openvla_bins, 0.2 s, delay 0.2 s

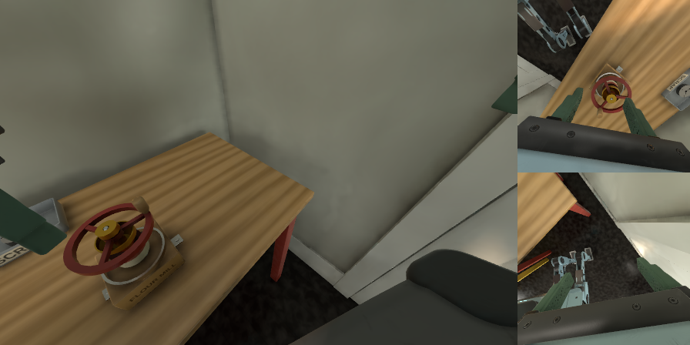R 319 -90 192, 0 73 68, 93 -24 26, 110. L -230 50 163, 0 74 67, -95 -21 23, 70. Base. Camera 409, 0 -73 -68

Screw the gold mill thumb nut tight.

done
